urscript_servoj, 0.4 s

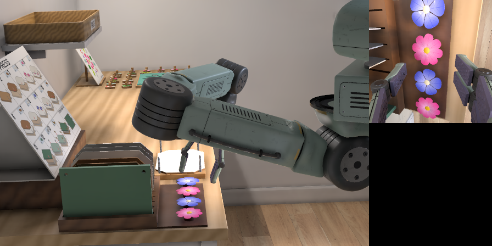R joints -39 108 80 130 87 93 -29, 608 -150 76, 30 10 -95, -84 -43 -32, 68. Torso joints 591. Base. Camera -13 1129 587, 44 -86 -27, -89 -45 -3
servoj([-0.6720, 1.8765, 1.3927, 2.2652, 1.5267, 1.6278, -0.5048])
rq_move(110)
set_torso([0.591])
set_base([0.000, 0.000, 0.0000])

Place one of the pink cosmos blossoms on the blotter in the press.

servoj([-0.9965, 1.7729, 1.3067, 2.2695, 1.3098, 1.6435, -0.2127])
